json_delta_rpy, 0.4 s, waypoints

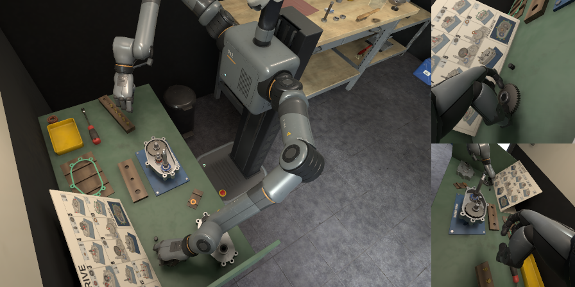R 535 -135 1015, 1 0 -100, 58 81 0, 7, tips 17 30 108, 25 63 109, 6 44 75, -13 40 66. L 636 412 830, 18 16 -97, -82 57 -5, 23, tips 17 -19 107, 26 -73 109, 6 -44 75, -13 -40 67. Base. Camera 683 600 1807, -37 -44 -82, -85 52 10

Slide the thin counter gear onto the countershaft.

{"right": {"position": {"x": 0.5, "y": 0.2, "z": -0.4}, "thumb": {"thumb_x": 0.0, "thumb_y": 0.1, "thumb_z": 0.0}, "index": {"index_x": 0.3, "index_y": 0.0, "index_z": 0.0}, "middle": {"middle_x": 0.0, "middle_y": 0.0, "middle_z": 0.1}, "ring": {"ring_x": -0.1, "ring_y": 0.0, "ring_z": -0.7}}, "left": {"position": {"x": -0.7, "y": 0.5, "z": -2.2}, "rotation": {"roll": 0.1, "pitch": 0.1, "yaw": 0.0}, "grip": 0.16, "thumb": {"thumb_x": 0.0, "thumb_y": -5.0, "thumb_z": 0.0}, "index": {"index_x": -1.0, "index_y": 5.0, "index_z": 0.0}, "middle": {"middle_x": 0.0, "middle_y": 0.0, "middle_z": 0.4}, "ring": {"ring_x": 0.0, "ring_y": 0.0, "ring_z": 0.8}}}
